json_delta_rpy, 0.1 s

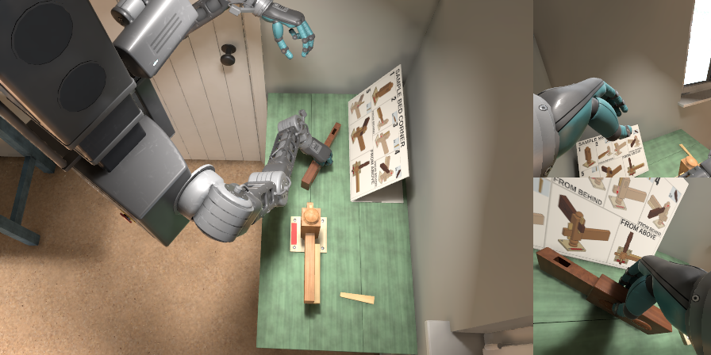R 525 -195 819, 5 1 -100, 18 -98 0, 26, tips 15 26 124, 23 67 125, 6 67 125, -10 40 63. L 516 -86 1379, -29 -58 -76, -52 76 -39, 27, tips 15 -26 124, 24 -67 125, 6 -68 125, -10 -40 66. Base. Camera -115 -539 2442, 26 26 -93, 62 -78 -4

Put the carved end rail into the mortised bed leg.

{"right": {"position": {"x": 1.2, "y": -0.5, "z": 7.1}, "grip": 0.12, "index": {"index_x": 0.6, "index_y": -0.9, "index_z": 0.5}, "middle": {"middle_x": 0.5, "middle_y": -1.8, "middle_z": 0.3}, "ring": {"ring_x": 0.0, "ring_y": 0.0, "ring_z": -1.0}}, "left": {"grip": 0.27}}
